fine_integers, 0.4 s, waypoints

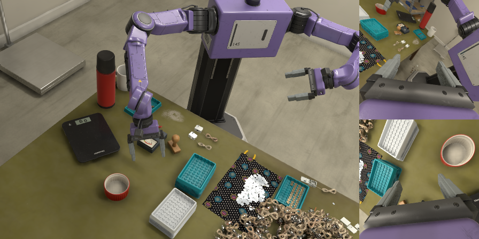R 598 -523 116, 40 13 -91, -9 -98 -18, 94. L 459 39 280, -32 -82 -47, -94 21 28, 94. Camera 1382 -736 1168, -65 25 -72, 22 97 14
59771,-52348,11601,-29124,1843,-5958,9400,45920,3852,28047,14456,-15259,5386,9400

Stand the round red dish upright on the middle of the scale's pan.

64839,-59700,7876,-30866,2742,-7183,9400,45875,3868,28081,14443,-15256,5381,9400
